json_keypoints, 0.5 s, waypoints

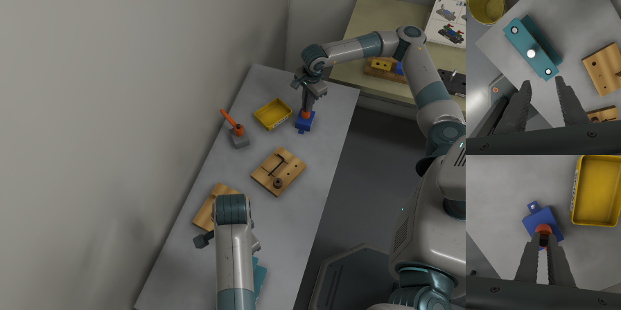R 516 -434 105, 0 0 -100, 82 -58 0, 13. L 519 241 321, 0 0 -100, 87 -50 0, 40. Camera 345 535 1370, 24 -46 -86, -93 -37 -6
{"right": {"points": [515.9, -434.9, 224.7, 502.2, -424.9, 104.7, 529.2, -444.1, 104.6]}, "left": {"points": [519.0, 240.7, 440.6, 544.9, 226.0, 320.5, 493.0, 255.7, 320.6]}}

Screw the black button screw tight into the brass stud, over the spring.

{"right": {"points": [516.7, -434.1, 224.2, 494.0, -440.9, 104.3, 538.9, -426.7, 104.2]}, "left": {"points": [519.0, 240.9, 440.5, 544.9, 226.1, 320.4, 493.0, 255.9, 320.5]}}
